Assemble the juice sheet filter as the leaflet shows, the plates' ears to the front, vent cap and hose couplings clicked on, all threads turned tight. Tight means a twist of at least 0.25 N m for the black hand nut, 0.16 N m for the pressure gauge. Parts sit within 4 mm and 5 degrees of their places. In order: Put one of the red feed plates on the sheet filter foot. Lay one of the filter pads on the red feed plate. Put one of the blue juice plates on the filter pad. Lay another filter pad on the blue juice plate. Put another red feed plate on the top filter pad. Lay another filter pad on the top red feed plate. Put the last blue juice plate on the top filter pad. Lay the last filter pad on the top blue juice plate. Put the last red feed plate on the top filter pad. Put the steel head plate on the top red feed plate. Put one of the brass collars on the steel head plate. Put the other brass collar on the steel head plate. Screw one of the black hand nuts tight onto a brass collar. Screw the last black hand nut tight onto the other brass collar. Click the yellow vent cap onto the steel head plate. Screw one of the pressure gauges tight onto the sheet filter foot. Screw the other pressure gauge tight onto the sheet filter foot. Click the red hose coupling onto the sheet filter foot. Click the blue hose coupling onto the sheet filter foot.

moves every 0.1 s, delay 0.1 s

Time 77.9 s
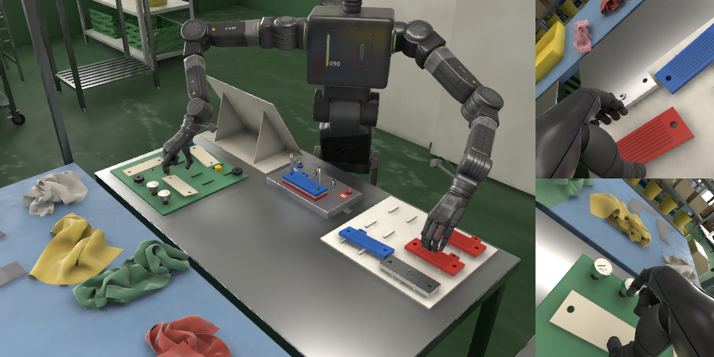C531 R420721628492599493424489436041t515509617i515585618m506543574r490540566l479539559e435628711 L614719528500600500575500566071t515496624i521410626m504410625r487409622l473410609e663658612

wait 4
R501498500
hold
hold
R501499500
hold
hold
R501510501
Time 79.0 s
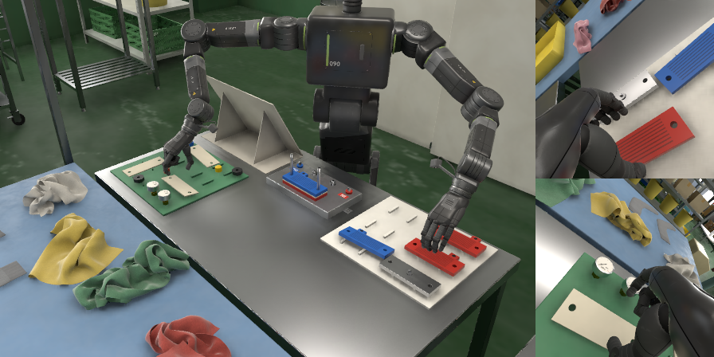C531 R420721628492599493424490436041t515509617i515585618m506543574r490540566l479539559e435628711 L614719528500600500575500566071t515496624i521410626m504410625r487409622l473410609e663658612

R502521501
R501527501
R501526501
R501520501
R501514501
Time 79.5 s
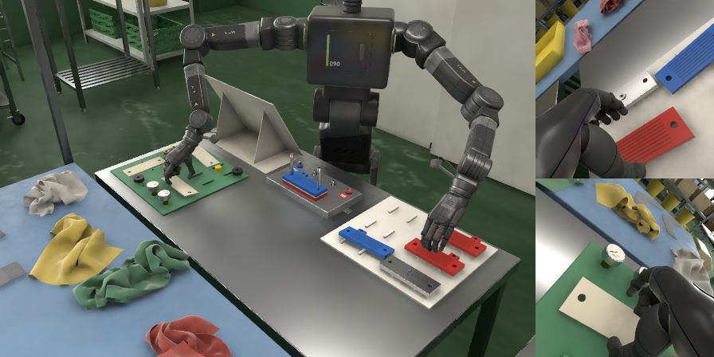C531 R420733628492599493424490436041t515509617i515585618m506543574r490540566l479539559e434632703 L614719528500600500575500566071t515496624i521410626m504410625r487409622l473410609e663658612

R501508501
R501505501
R500502500
R500503500t500502497i500498497
R500504500t500504500i500496500m500500499r500500499
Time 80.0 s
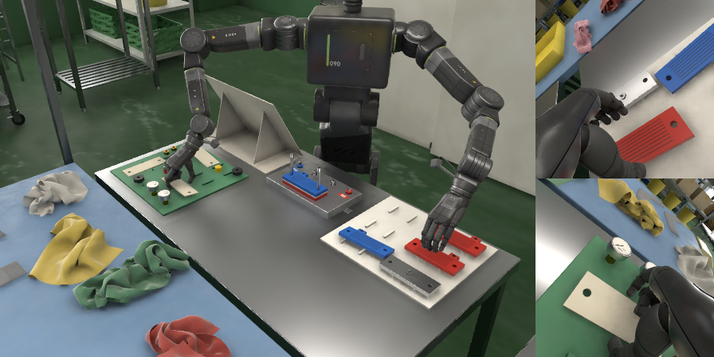C531 R420735628493599493424490436041t514508616i515584617m506543574r490540566l479539559e434633701 L614719528500600500575500566071t515496624i521410626m504410625r487409622l473410609e663658612

R500504501t501509499i501492499m500500497r500500497l500500498
R499503500499500500500t501512498i501490498l500500497
Rt502516497i502487496m500500497r500500497l501500497
R497503499i501491498m500500497r500500497l501501497
Rt502514498i501491498m500500497
